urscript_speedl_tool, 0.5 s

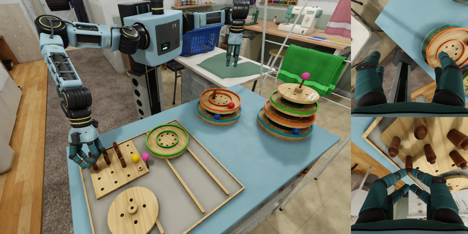R -312 472 344, 0 91 -41, 100 -1 0, 5, tips 19 -11 130, 19 10 131, -19 8 129, -19 -6 129. L 287 331 880, 0 100 0, -23 0 -97, 112, tips 19 66 131, 19 -66 131, -19 -66 131, -19 66 131. Base. Camera 555, -2 63 77, 100 3 0

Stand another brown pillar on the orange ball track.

speedl(in_tool([-0.037, 0.061, -0.160, -0.09, 0.00, -0.21]), a=5) # right
rq_move(254) # right
set_thumb([0.000, -0.003, 0.001]) # right
set_index([0.000, 0.007, 0.002]) # right
set_middle([0.000, 0.004, 0.002]) # right
set_ring([0.000, -0.004, 0.002]) # right
speedl(in_tool([0.000, 0.000, 0.000, 0.00, 0.00, 0.00]), a=5) # left
rq_move(0) # left
set_thumb([0.000, 0.000, 0.000]) # left
set_index([0.000, 0.000, 0.000]) # left
set_middle([0.000, 0.000, 0.000]) # left
set_ring([0.000, 0.000, 0.000]) # left
set_base([0.000, 0.000, 0.000])
